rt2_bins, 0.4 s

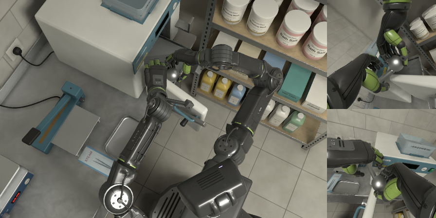R 348 -370 370, 20 38 -90, 95 -29 9, 42, tips 15 16 124, 21 75 125, 4 71 126, -12 66 122, -27 68 109. L 392 -330 378, 33 -32 -89, -37 82 -43, 54, tips 15 -12 125, 21 -81 126, 4 -80 125, -12 -81 122, -28 -80 109. Camera 116 164 1553, 16 -31 -94, -89 -46 1

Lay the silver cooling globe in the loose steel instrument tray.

0 128 128 128 128 128 128 183 128 128 128 128 128 128 128 128 128 128 128 128 128 128 128 133 124 116 129 127 128 150 128 125 128 128 134 128 128 133 128 128 133 128 128 134 128
